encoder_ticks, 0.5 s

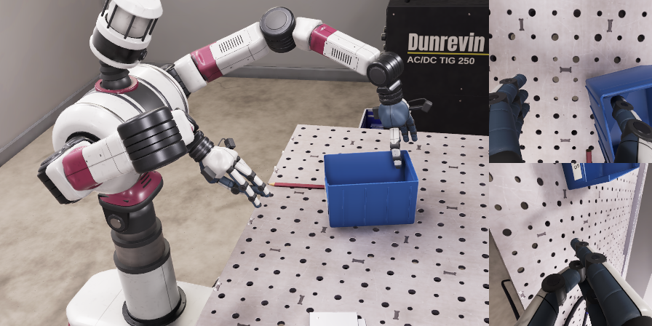R joints 126 19 75 144 -114 -88 125, 418 -48 159, 70 3 -72, 72 3 70, 0, tips 0 25 136, 23 9 156, 0 33 156, -23 9 156. L joints 122 30 45 64 -61 -63 111, 710 316 114, 22 1 -98, -1 -100 -2, 119, tips 0 68 145, 23 -68 147, 0 -68 147, -23 -68 147. Torso joints 208. Camera 869 -1069 914, -35 78 -51, 93 36 -10
3485,2266,2903,3688,753,1050,3471,0,0,25,136,23,9,156,0,33,156,-23,9,156,3433,2392,2559,2778,1358,1326,3314,119,0,68,145,23,-68,147,0,-68,147,-23,-68,147,208

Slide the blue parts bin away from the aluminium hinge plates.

3483,2264,2900,3688,750,1050,3472,0,0,32,130,23,9,155,0,19,155,-23,9,155,3600,2430,2546,2942,1297,1317,3421,126,0,76,144,23,-74,146,0,-74,146,-23,-74,146,209
